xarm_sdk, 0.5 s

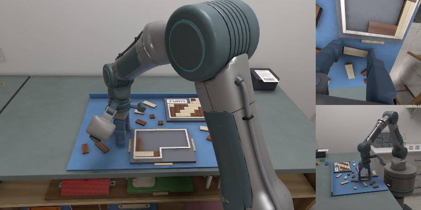R 493 191 27, -15 6 -99, -90 40 17, 64. Base. Camera -37 245 597, 75 -26 -61, -30 -95 4
arm.set_servo_cartesian([492.6, 191.0, 27.1, 170.4, -0.2, -113.9])
arm.set_gripper_position(604)
base.move(0.0, 0.0, 0.0)

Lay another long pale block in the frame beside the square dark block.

arm.set_servo_cartesian([493.0, 191.5, 35.8, 170.4, 0.0, -114.4])
arm.set_gripper_position(547)
base.move(0.0, -0.2, 0.0)
